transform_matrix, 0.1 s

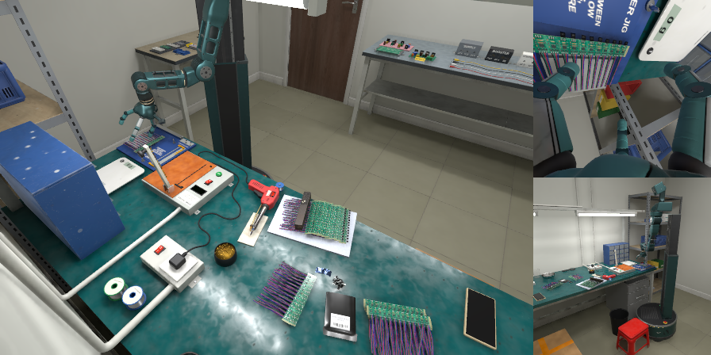R 187 -445 856, 14 -58 -80, 45 -69 58, 133, tips 0 -75 153, 64 37 153, -64 37 153. Base. Camera 1396 -67 1560, -74 14 -66, 19 98 0
matrix: 0.884 0.446 0.138 0.187 0.437 -0.685 -0.583 -0.445 -0.166 0.576 -0.801 0.856; gripper: 0.133; thumb: 0.000 -0.075 0.153; index: 0.064 0.037 0.153; middle: -0.064 0.037 0.153
base: 0.000 0.000 0.000

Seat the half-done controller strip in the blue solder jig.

matrix: 0.698 0.696 0.168 0.194 0.656 -0.529 -0.538 -0.457 -0.286 0.486 -0.826 0.853; gripper: 0.135; thumb: 0.000 -0.076 0.153; index: 0.066 0.038 0.153; middle: -0.066 0.038 0.153
